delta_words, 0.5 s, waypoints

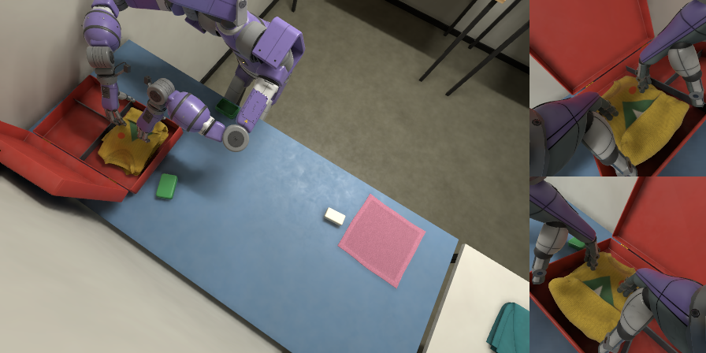R -480 1000 607, 20 98 9, -27 14 -95, 90, tips 15 -6 125, 21 99 126, 4 99 125, -13 100 122. L -371 1001 544, -1 98 22, 69 -15 71, 90, tips 15 6 124, 21 -99 125, 4 -99 126, -13 -100 122. Base. Camera 1899, 7 94 32, 100 -8 0

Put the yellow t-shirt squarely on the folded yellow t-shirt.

R left 30 down 15 near 62 tipaway 1 cw 1t500500500i500499500m500500500r500500500 L left 31 down 14 near 61 tipaway 0 close 1t500500500i500500500m500500500r500500500 B500500500
